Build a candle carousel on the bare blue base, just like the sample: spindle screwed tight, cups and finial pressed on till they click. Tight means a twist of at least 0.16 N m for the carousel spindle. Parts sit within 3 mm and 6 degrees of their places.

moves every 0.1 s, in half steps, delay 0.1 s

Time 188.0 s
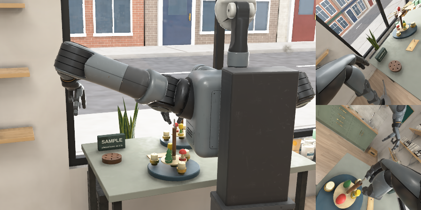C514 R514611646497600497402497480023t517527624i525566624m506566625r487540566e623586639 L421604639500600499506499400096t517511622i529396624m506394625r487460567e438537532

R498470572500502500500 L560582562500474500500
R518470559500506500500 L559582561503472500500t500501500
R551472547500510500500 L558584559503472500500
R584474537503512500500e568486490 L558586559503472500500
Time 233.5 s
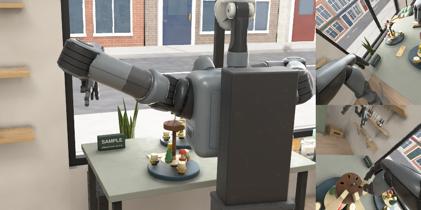C514 R518605648495600504416494555000t516535624i525559625m506544568r487541561e632559640 L432588630501600499492499400096t517510623i529397624m506397624r487460566e445533520

R500512500
R499512498
R500510500
R500510500
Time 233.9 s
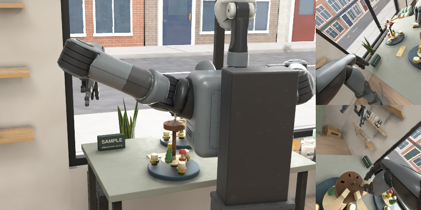C514 R518607648494600504417492555000t516535624i525559625m506544568r487541561e633561640 L432588630501600499492499400096t517510623i529397624m506397624r487460566e445533520

R500510500
R500508500
R500508500
R500510500
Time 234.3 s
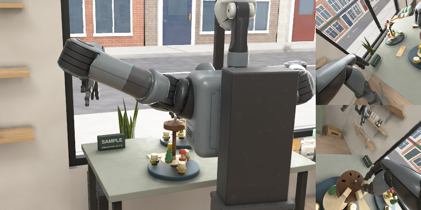C514 R518609648494600504417492555000t516535624i525559625m506544568r487541561e633562640 L432588630501600499492499400096t517510623i529397624m506397624r487460566e445533520

R500510500
R500506500
hold
hold
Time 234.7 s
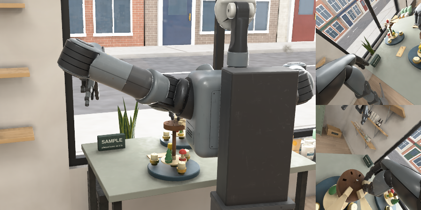C514 R518611648494600504417492555000t516535624i525559625m506544568r487541561e632563640 L432588630501600499492499400096t517510623i529397624m506397624r487460566e445533520

hold
Rt501502499i500497499
Rt501500500i500499500
Rt500499500i500501500
Rt500499500i500502500
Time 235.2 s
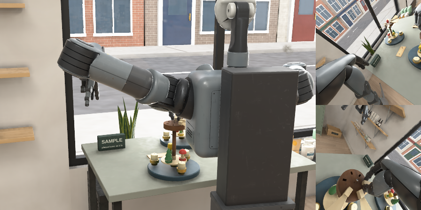C514 R518611648494600504417492555001t516534624i525559625m506544568r487541561e632563640 L432588630501600499492499400096t517510623i529397624m506397624r487460566e445533520

Rt500498500i500503500
Rt500497500i500503500
Rt500493500i500505500m500500503r500499502
Rt500495500m500500504r500499504
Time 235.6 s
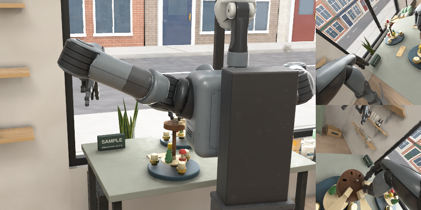C514 R518611648494600504417492555007t516531624i525563625m506544569r487541561e632563640 L432588630501600499492499400096t517510623i529397624m506397624r487460566e445533520

Rm500500505r500499504
Rr500500503
Rm500500502r500500502
Rm500500501
Rm500500501r500500501
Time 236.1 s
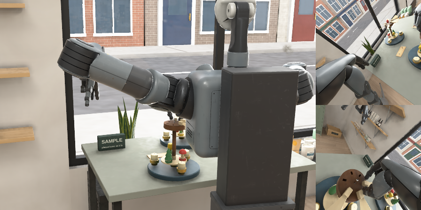C514 R518611648494600504417492555011t516527624i525566625m506544574r487540566e632563640 L432588630501600499492499400096t517510623i529397624m506397624r487460566e445533520

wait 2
R502486499t500496500i500504500
R503470500
R512460503
R528460506t501499500e527470489
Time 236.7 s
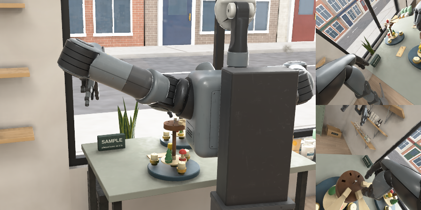C514 R518607648493600504417492555016t516524624i526569625m506544575r487540566e634560640 L432588630501600499492499400096t517510623i529397624m506397624r487460566e445533520

R554472514e556472477
R578490523e573482464
R596514530499508498500e586496454
R604528534497518500500e587502446
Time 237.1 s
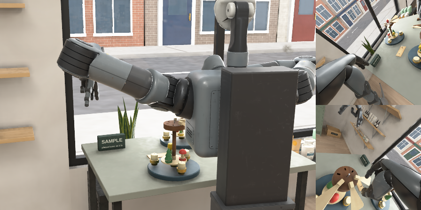C514 R531602652493600505417492556016t517524624i526569625m506544575r487540566e649556633 L432588630501600499492499400096t517510623i529397624m506397624r487460566e445533520

R602546535496528498500e573508447
R596556537496536498500e562508450 L500500500
R589564537496542498500
R586570540496546498500
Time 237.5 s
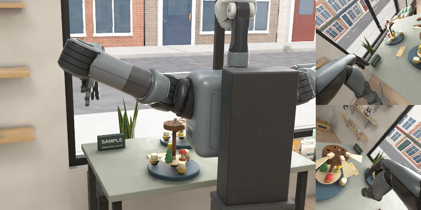C514 R553612660495600503432494573016t517524624i526569625m506544575r487540566e663558622 L432588630501600499492499400096t517510623i529397624m506397624r487460566e445533520

R584574541494548499500 L499500498
R584574544496548501500
R587570544496548501500 L500500500
R588566543496546501500
